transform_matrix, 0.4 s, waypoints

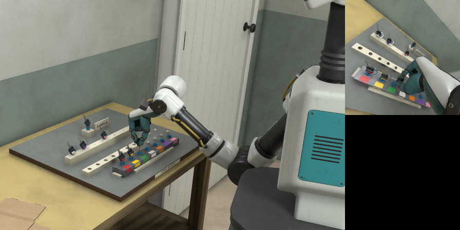R 523 -336 98, -1 0 -100, 93 -37 -1, 0, tips 15 36 124, 17 56 126, 6 45 63, -10 43 56, -22 42 51. Base. Camera 79 1024 773, 23 -90 -38, -96 -28 9
matrix: 0.375 0.927 -0.007 0.523 0.927 -0.375 0.001 -0.336 -0.002 -0.007 -1.000 0.098; gripper: 0.000; thumb: 0.015 0.036 0.124; index: 0.017 0.056 0.126; middle: 0.006 0.045 0.063; ring: -0.010 0.043 0.056; little: -0.022 0.042 0.051
base: 0.000 0.000 0.000

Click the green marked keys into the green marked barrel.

matrix: 0.375 0.927 -0.008 0.520 0.927 -0.375 0.001 -0.336 -0.002 -0.008 -1.000 0.090; thumb: 0.018 0.057 0.116; index: 0.020 0.035 0.116; little: -0.021 0.041 0.051
